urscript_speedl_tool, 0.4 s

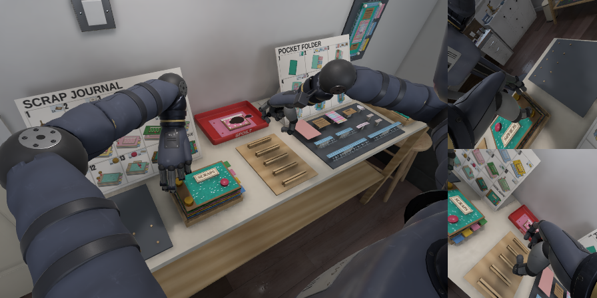R 173 426 542, 0 100 0, -71 1 70, 24, tips 17 20 106, 17 74 108, 7 44 74, -10 40 66, -22 39 60. L -109 483 388, 0 100 0, -12 0 99, 38, tips 15 -20 124, 24 -73 126, 6 -73 125, -10 -41 66, -21 -39 59. Base. Camera 598, 4 69 72, 100 -6 0

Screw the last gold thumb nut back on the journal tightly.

speedl(in_tool([0.000, 0.000, 0.000, 0.00, 0.00, 0.00]), a=5) # right
rq_move(191) # right
set_thumb([0.000, 0.000, 0.000]) # right
set_index([0.000, 0.000, 0.000]) # right
set_middle([0.000, 0.000, 0.000]) # right
set_ring([0.000, 0.000, 0.000]) # right
set_little([0.000, 0.000, 0.000]) # right
speedl(in_tool([0.104, -0.153, -0.092, 0.00, -0.01, -1.03]), a=5) # left
rq_move(154) # left
set_thumb([0.000, 0.000, 0.000]) # left
set_index([0.000, 0.000, 0.000]) # left
set_middle([0.000, 0.000, 0.000]) # left
set_ring([0.000, 0.000, 0.000]) # left
set_little([0.000, 0.000, 0.000]) # left
set_base([0.000, 0.000, 0.000])
